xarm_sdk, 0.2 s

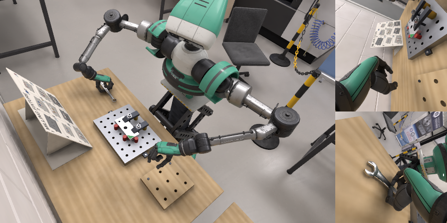R 327 -314 -1, -1 37 -93, -99 10 5, 4, tips 18 33 106, 18 59 108, 7 45 62, -10 43 56, -22 42 50. L 451 277 150, 57 3 -82, -36 91 -22, 16, tips 15 -25 124, 15 -68 126, 6 -44 74, -10 -40 66, -22 -39 60. Base. Camera 782 564 970, -51 -43 -75, -75 64 14
right.set_servo_cartesian([326.8, -314.2, -0.8, 176.6, 21.3, -97.1])
right.set_gripper_position(38)
right.move_thumb(17.6, 32.8, 106.4)
right.move_index(18.1, 59.4, 107.9)
right.move_middle(6.6, 44.7, 62.4)
right.move_ring(-9.9, 43.2, 55.6)
right.move_little(-22.0, 42.0, 50.4)
left.set_servo_cartesian([451.3, 277.3, 150.4, -165.1, 31.9, -150.4])
left.set_gripper_position(138)
left.move_thumb(15.2, -25.3, 124.4)
left.move_index(15.0, -68.1, 125.6)
left.move_middle(6.3, -43.7, 74.0)
left.move_ring(-9.8, -40.4, 66.1)
left.move_little(-21.5, -39.3, 59.7)
base.move(0.0, 0.0, 0.0)

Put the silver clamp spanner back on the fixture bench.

right.set_servo_cartesian([326.9, -314.1, -1.3, 176.5, 21.3, -97.3])
right.set_gripper_position(0)
right.move_thumb(17.8, 37.0, 104.1)
right.move_index(19.3, 53.7, 105.1)
right.move_middle(6.6, 44.7, 62.3)
right.move_ring(-10.0, 43.4, 55.5)
right.move_little(-21.6, 42.0, 50.3)
left.set_servo_cartesian([451.5, 277.5, 150.1, -165.1, 31.8, -150.4])
left.set_gripper_position(142)
left.move_thumb(15.3, -25.0, 124.8)
left.move_index(14.8, -68.4, 125.6)
left.move_middle(6.4, -43.8, 73.3)
left.move_ring(-9.9, -40.0, 65.9)
left.move_little(-21.0, -38.7, 59.0)
base.move(-0.1, 0.0, 0.0)
